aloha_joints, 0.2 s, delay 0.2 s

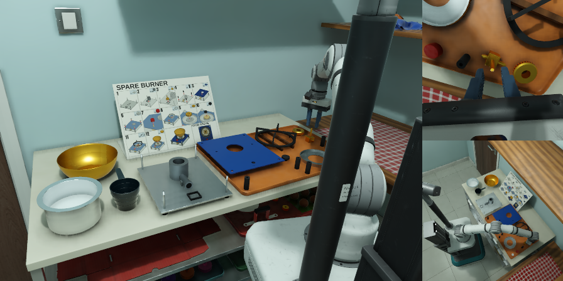R joints 22 52 61 0 67 28, 700 -259 90, -1 0 -100, 76 64 0, 28. Torso joints 435. Base. Camera -451 436 585, 89 -19 -42, -19 -98 3
[0.385, 0.901, 1.073, 0.000, 1.177, 0.485, 0.25, 0.435, 0.000, 0.000, 0.000]

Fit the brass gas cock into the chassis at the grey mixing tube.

[0.385, 0.933, 1.112, 0.000, 1.106, 0.485, 0.25, 0.435, 0.000, 0.000, 0.000]
